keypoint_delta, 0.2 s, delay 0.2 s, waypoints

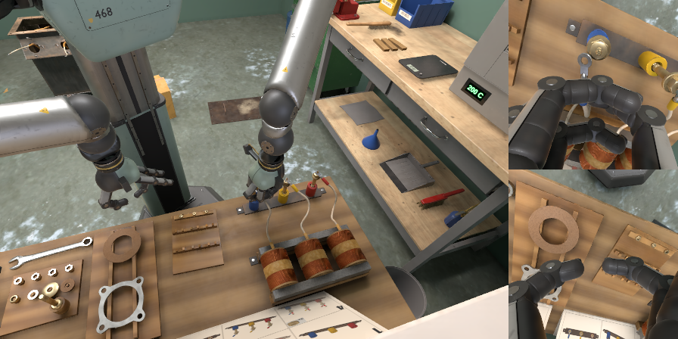R -305 606 394, 0 100 0, 74 0 67, 17, tips 0 -18 129, 23 101 131, 0 16 130, -23 103 129. L 39 636 438, -8 100 5, 83 3 56, 3, tips 0 2 131, 23 22 98, 0 -20 134, -23 22 97. Base. Camera 762, 2 77 64, 100 -3 0

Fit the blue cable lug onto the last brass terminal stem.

R502499502496501497503501503t500500500i500502498m500501500r500500500 L524507530462498461471491466t500487488i500500501m500517493 B500500500
